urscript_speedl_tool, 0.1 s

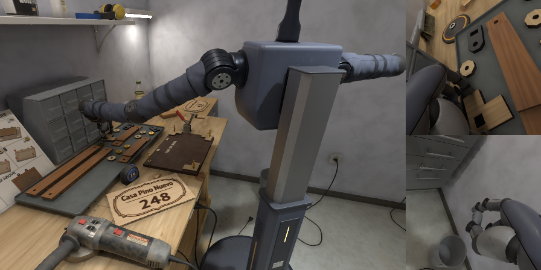R 574 449 1295, 0 100 0, -46 0 89, 0, tips 33 78 94, 29 109 122, 5 40 64, -10 38 59, -22 37 54. L -473 547 1048, 0 100 0, -7 0 -100, 39, tips 15 -10 124, 15 -83 125, 6 -44 64, -9 -41 58, -21 -40 52. Base. Camera 586, 2 45 90, 100 -4 0

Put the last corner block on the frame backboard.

speedl(in_tool([0.000, 0.000, 0.000, 0.00, 0.00, 0.00]), a=5) # right
rq_move(255) # right
set_thumb([0.000, 0.000, 0.000]) # right
set_index([0.000, 0.000, 0.000]) # right
set_middle([0.000, 0.000, 0.000]) # right
set_ring([0.000, 0.000, 0.000]) # right
set_little([0.000, 0.000, 0.000]) # right
speedl(in_tool([-0.005, 0.012, -0.030, 0.00, 0.00, 0.00]), a=5) # left
rq_move(191) # left
set_thumb([0.000, 0.000, 0.000]) # left
set_index([0.000, 0.000, 0.000]) # left
set_middle([0.000, -0.010, -0.005]) # left
set_ring([-0.009, -0.007, -0.007]) # left
set_little([0.000, 0.000, 0.000]) # left
set_base([0.000, 0.000, 0.00])
